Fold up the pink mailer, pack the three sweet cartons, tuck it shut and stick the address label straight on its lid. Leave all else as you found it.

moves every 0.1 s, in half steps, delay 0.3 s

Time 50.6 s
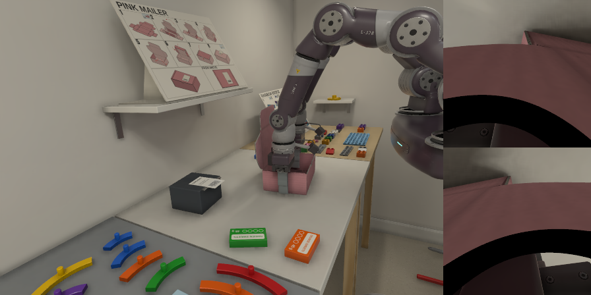C516 R566593492500600500543500590013e603476484 L545594447500600501543499590014e573478425

R471494511511498546500
R471492511510498547500
R477492512509498540500
R479492512510498535500
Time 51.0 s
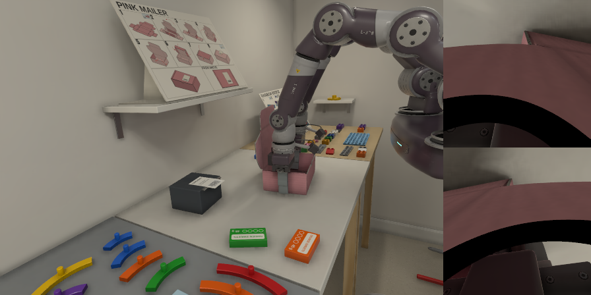C516 R564593493487599503543503590022e606474484 L545594448500600501543499590014e573478425

R481490508514498537500
R482488506520500545500
R486486505524504544500
R495490504524508522500
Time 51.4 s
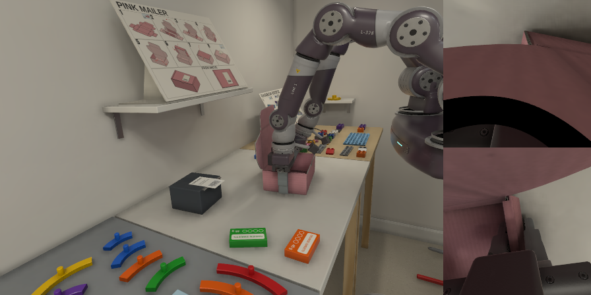C516 R559592495462592509540508591022e609474484 L545594448500600501543499590014e573478425

R500496503519510506490
hold
hold
hold
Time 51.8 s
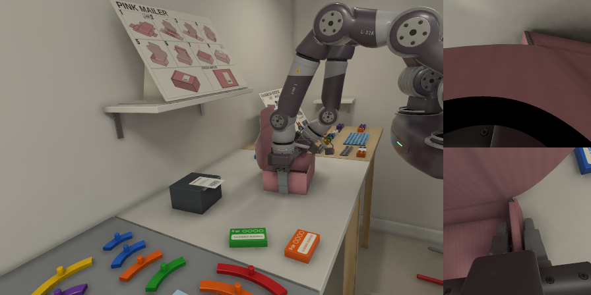C516 R556590496440576525542502591020e608478478 L545594448500600501543499590014e573478425

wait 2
R498508497
R498516497
R498522497
R499526496499500498497
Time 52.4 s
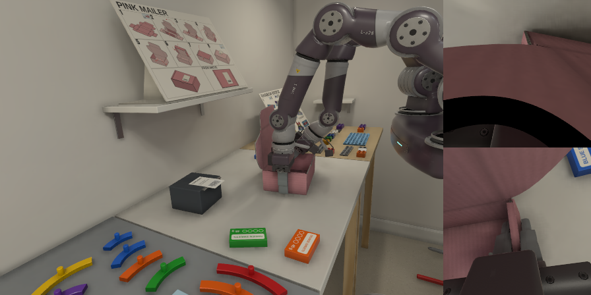C516 R557590496441575528543500590014e608478478 L545594447500600500543500590014e573478425

R499526496
R498526497
R498526497
hold
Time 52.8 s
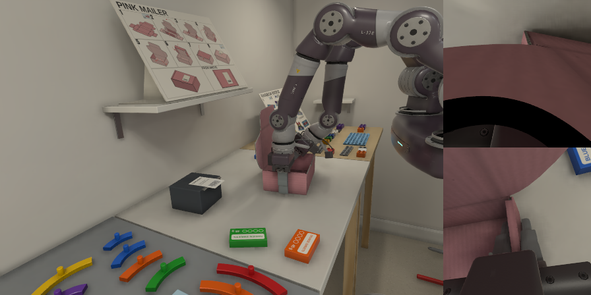C516 R557591496441575528543501590014e607479478 L545594447500600500543500590014e573478425

hold
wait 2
R496524498
R496528498
hold
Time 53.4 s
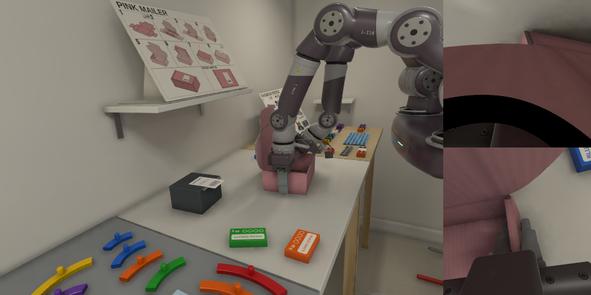C516 R557592496442577527543501590014e607479478 L545594447500600500543500590014e573478425

hold
R496528498
hold
hold
R496528498504500505496
R496528498504500505509
R497530500
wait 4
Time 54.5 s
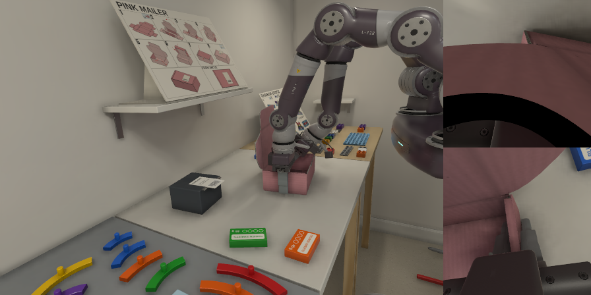C516 R557592496443577527543501590014e607480479 L545594447500600500543500590014e573478425

R494526499505500506490
hold
hold
hold
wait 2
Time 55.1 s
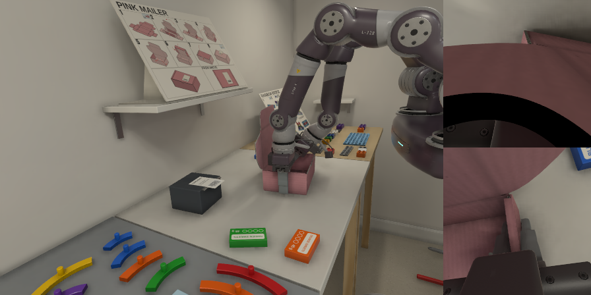C516 R557592496443578527543501590013e607480479 L545594447500600500543500590014e573478425

hold
R496518501505500506506
R496510501505500506513
R496504501
R496500501
R496492501
R496486501502500506500
R496490501494494505500
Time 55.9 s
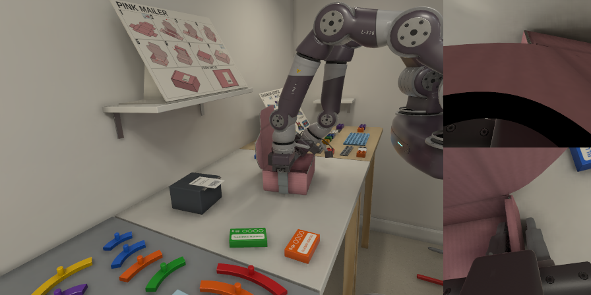C516 R557592496443577527543500590026e607479478 L545594447500600501543500590014e573478425

R498498501486488501500
R504508499478490479500
R512514496474494457500
R524514492477500445500
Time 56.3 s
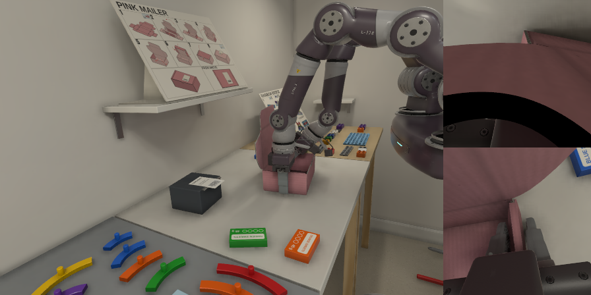C516 R556590496440576525542502591026e608478479 L545594447500600501543499590014e573478425

R535510490483504438500
R538506485484504437500
R537502486488502442500
R523498491493500463500
